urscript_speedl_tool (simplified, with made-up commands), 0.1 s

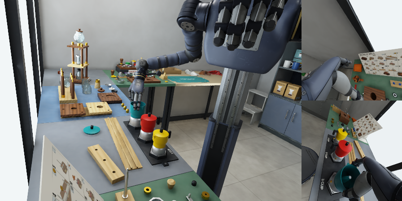R -23 405 1005, 0 100 0, -13 0 -99, 75, tips 14 3 125, 24 93 126, 7 93 126, -10 43 56, -22 42 51. L 119 1 300, 0 100 0, 50 0 87, 96, tips 15 12 123, 21 -106 124, 4 -106 125, -13 -107 122, -28 -104 102. Base. Camera 538, 4 35 94, 99 -11 0

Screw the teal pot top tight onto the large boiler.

right: speedl(in_tool([0.000, 0.000, 0.000, 0.00, 0.00, 0.00]), a=5)
right: rq_move(96)
right: set_thumb([-0.018, -0.102, 0.032])
right: set_index([0.000, 0.043, -0.001])
right: set_middle([-0.002, 0.052, 0.010])
right: set_ring([0.000, 0.000, 0.000])
right: set_little([0.000, 0.000, 0.000])
left: speedl(in_tool([0.000, 0.000, 0.000, 0.00, 0.00, 0.00]), a=5)
left: rq_move(0)
left: set_thumb([0.000, 0.000, 0.000])
left: set_index([0.000, 0.000, 0.000])
left: set_middle([0.000, 0.000, 0.000])
left: set_ring([0.000, 0.000, 0.000])
left: set_little([0.000, 0.000, 0.000])
set_base([0.000, 0.000, 0.00])
